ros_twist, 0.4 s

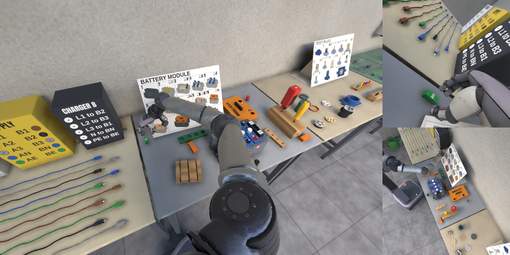R 573 -272 67, -2 1 -100, 63 78 0, 29, tips 13 19 105, 20 60 106, 5 60 105, -8 34 55. Base. Head -48 49. Camera 104 -61 642, 44 -49 -75, -75 -66 0

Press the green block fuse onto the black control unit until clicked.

twist: {linear: {x: 0.019, y: 0.017, z: -0.025}, angular: {x: 0.01, y: -0.01, z: 0.15}}
gripper: {position: 0.029}
thumb: {thumb_x: 0.000, thumb_y: 0.000, thumb_z: 0.000}
index: {index_x: 0.000, index_y: 0.000, index_z: 0.000}
middle: {middle_x: 0.000, middle_y: 0.000, middle_z: 0.000}
ring: {ring_x: 0.000, ring_y: 0.000, ring_z: 0.000}
cmd_vel: {linear: {x: 0.000, y: 0.000}, angular: {z: 0.000}}
head: {pan: 0.00, tilt: 0.00}
